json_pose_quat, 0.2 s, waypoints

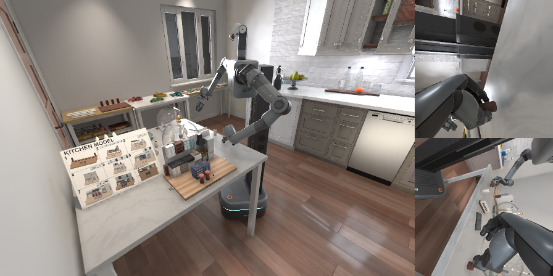R 398 -389 987, 62 18 -77, -29 96 0, 44, tips 17 16 124, 26 77 125, 6 77 125, -13 40 67. L 199 155 901, 48 -52 -70, 74 67 1, 15, tips 17 -31 123, 25 -63 125, 6 -61 124, -13 -41 58. Base. Camera 372 1336 1524, -3 -89 -45, -100 6 -5
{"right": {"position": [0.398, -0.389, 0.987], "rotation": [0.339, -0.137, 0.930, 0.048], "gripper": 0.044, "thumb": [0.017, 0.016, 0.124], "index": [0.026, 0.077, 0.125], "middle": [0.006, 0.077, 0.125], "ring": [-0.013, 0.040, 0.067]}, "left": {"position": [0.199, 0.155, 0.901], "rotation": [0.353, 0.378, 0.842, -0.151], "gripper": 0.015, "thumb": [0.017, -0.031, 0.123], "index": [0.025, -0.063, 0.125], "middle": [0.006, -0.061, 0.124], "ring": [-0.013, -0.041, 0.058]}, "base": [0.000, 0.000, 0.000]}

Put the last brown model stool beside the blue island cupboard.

{"right": {"position": [0.398, -0.388, 0.987], "thumb": [0.017, 0.017, 0.124], "ring": [-0.013, 0.040, 0.066]}, "left": {"position": [0.196, 0.165, 0.918], "gripper": 0.001, "thumb": [0.017, -0.041, 0.121], "index": [0.024, -0.057, 0.123], "middle": [0.006, -0.057, 0.123]}}
